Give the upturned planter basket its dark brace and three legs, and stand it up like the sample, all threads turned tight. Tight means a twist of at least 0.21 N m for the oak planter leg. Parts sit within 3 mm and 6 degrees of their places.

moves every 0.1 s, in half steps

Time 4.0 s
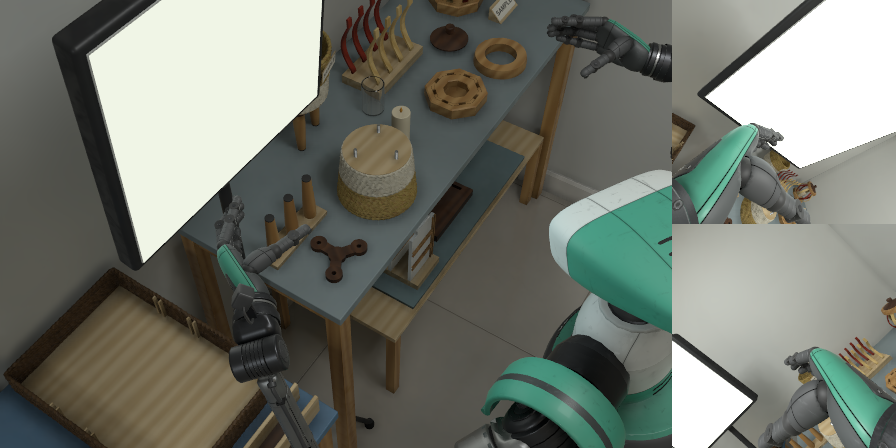C551 R600745544405498468469483594096t515488623i521606624m504606625r487607622l472604602e662832512 L471738446549495587587494450096t515512623i521394624m504394625r487393622l472396602e504811360

L518544489503506523500t500489501i500511501m500511500r500511500l500508504
L527570484504510535500t500492501i500507501m500512500r500512500l500508504
L535588481504512544500t500494500i500505500m500505500r500505500
L543598478505514551500t500496500r500503500
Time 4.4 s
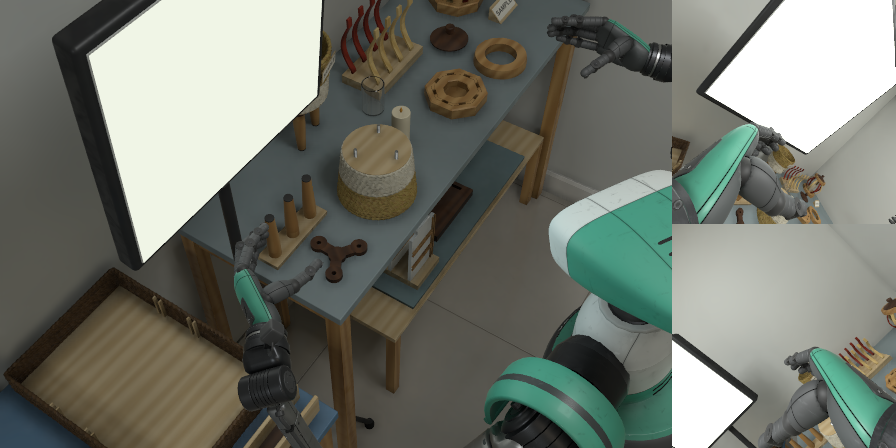C551 R600745544405498468469483594096t515488623i521606624m504606625r487607622l472604602e662832512 L478755442555508583581520444081t515502624i521405626m504405625r488405622l472404607e511824360

L546602477505516555500t500484501i500509501m500503500
L546606477505516555500t500498500i500499500m500501500
L547608475505516555500t500503500i500500499m500501500
L548606476503516556500t500507499i500498499
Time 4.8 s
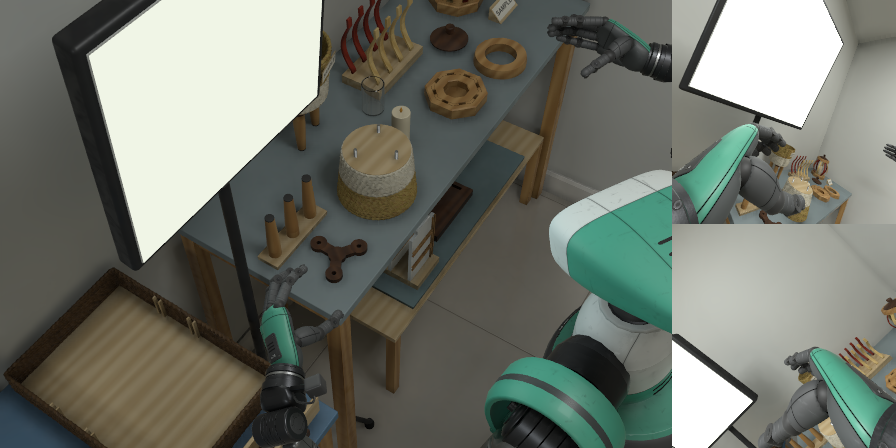C551 R600745544405498468469483594096t515488623i521606624m504606625r487607622l472604602e662832512 L488779436557528578559552438076t515498625i521407625m504407625r488406622l472405607e526839362

L548606478503516556500
L548606478505518555500
L548606476505518555500
L550608477504518554500
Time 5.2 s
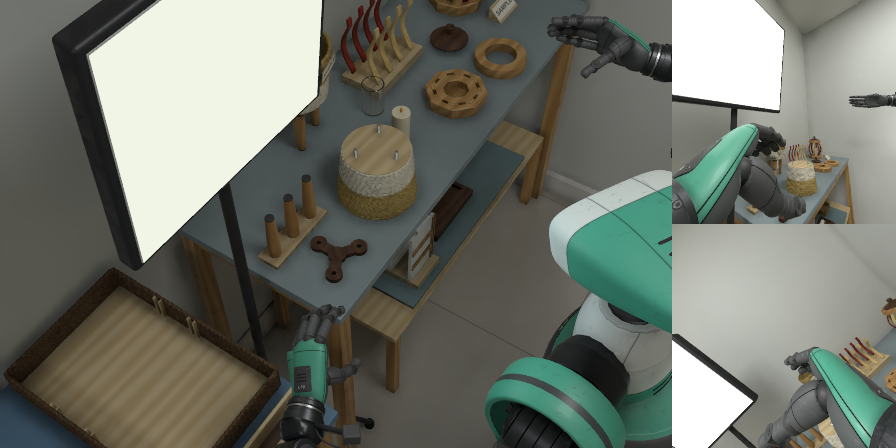C551 R600745544405498468469483594096t515488623i521606624m504606625r487607622l472604602e662832512 L498803431550547573526572436078t515500624i521407625m504407625r488406622l472405607e541848363

L548608476504516554500
L548602478504516554500
L545596479503516550500
L536578484501512540500e545502479
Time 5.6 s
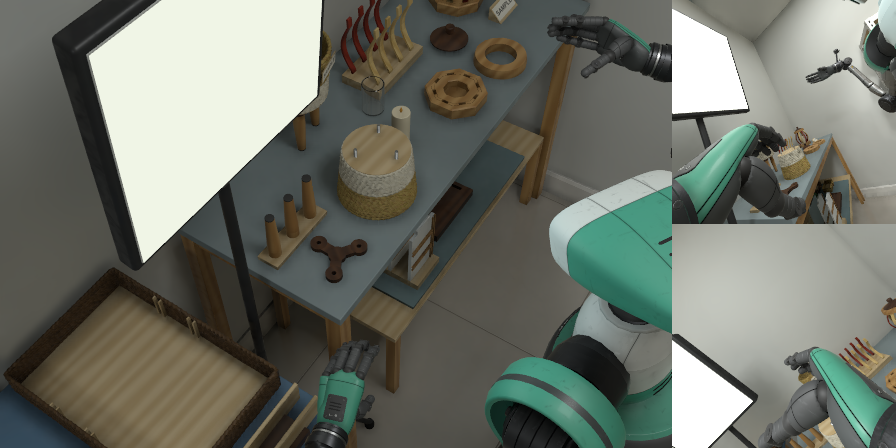C551 R600745544405498468469483594096t515488623i521606624m504606625r487607622l472604602e662832512 L508825426537561570490578438078t515500624i521407625m504407625r488406622l472405607e555852362

L526554488502508529500e530496468
L512528492501506516500e513494475
L503510497
hold
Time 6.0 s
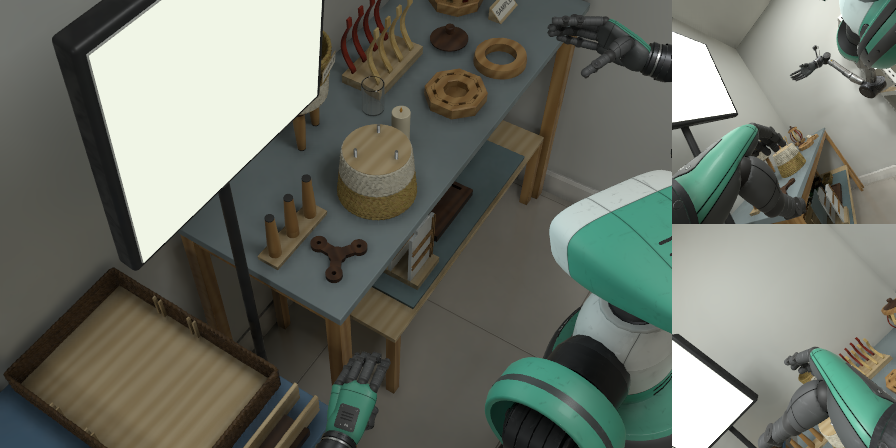C551 R600745544405498468469483594096t515488623i521606624m504606625r487607622l472604602e662832512 L510831425532564570480577439078t515500624i521407625m504407625r488406622l472405607e560851357

hold
hold
B504499499
B511496498
B519493497
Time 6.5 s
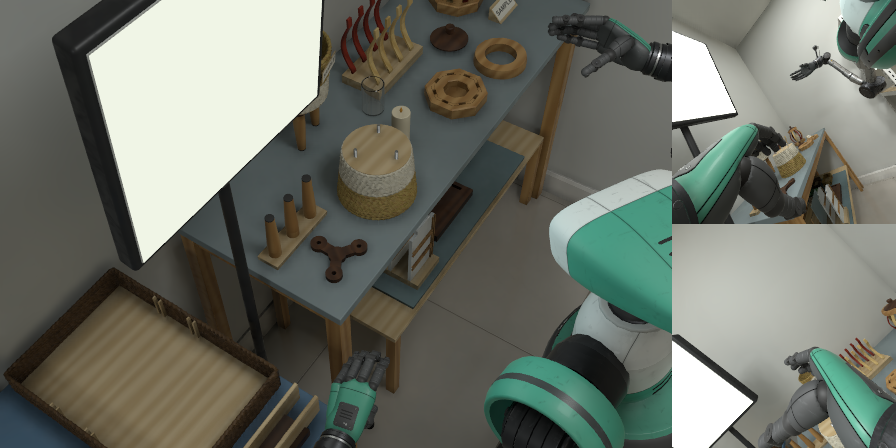C551 R600744544405498469470482594096t515488623i521606624m504606625r487607622l472604602e661832514 L510831426533564570480577439078t515500624i521407625m504407625r488406622l472405607e558851359

R493504510498500499500 B526490496
B532488495
B537486495
B540485494
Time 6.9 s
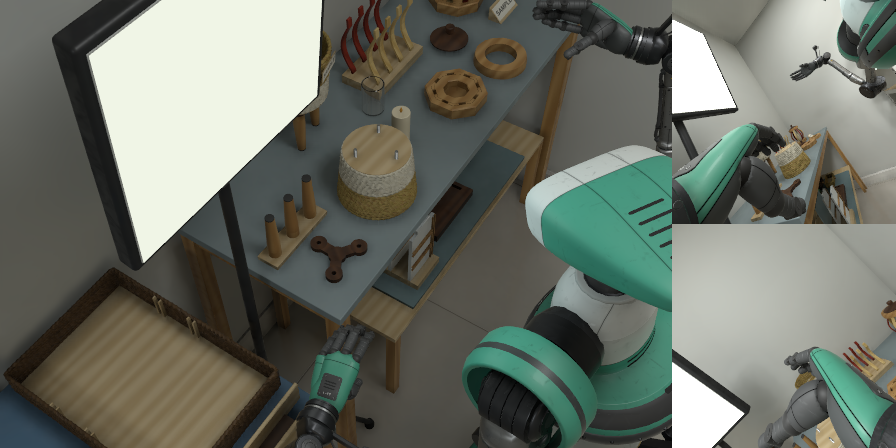C551 R594745558405498470471483594096t515488623i521606624m504606625r487607622l472604602e655832525 L503831441534564569479577439078t515500624i521407625m504407625r488406622l472405607e551851373

B542484493
B543483493
B542484494
R502500501 B540485494
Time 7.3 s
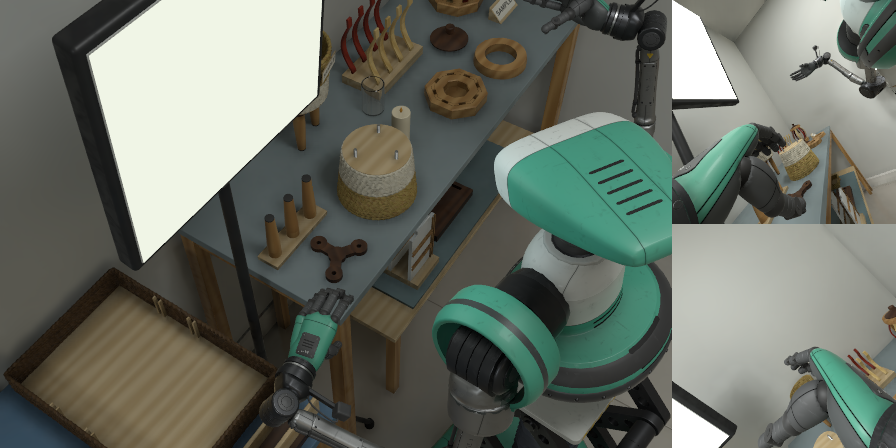C551 R588745574404498472473483595096t515488623i521606624m504606625r487607622l472604602e648832542 L495831458535564568478577439078t515500624i521407625m504407625r488406622l472405607e540851391

B536486494
B531488495
B525491496
L501498496500500500500 B519493497
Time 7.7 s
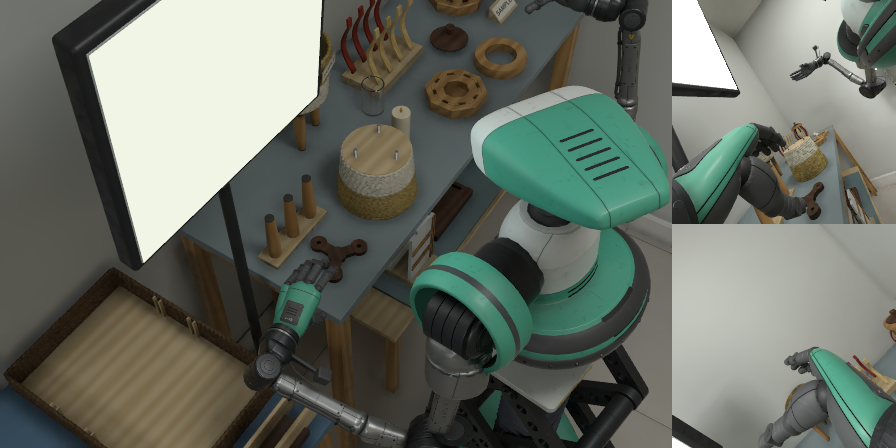C551 R583745590404498473474484595096t515488623i521606624m504606625r487607622l472604602e643832555 L487831476536564568477576440078t515500624i521407625m504407625r488406622l472405607e533851406

R502496494 B511496498
hold
hold
hold
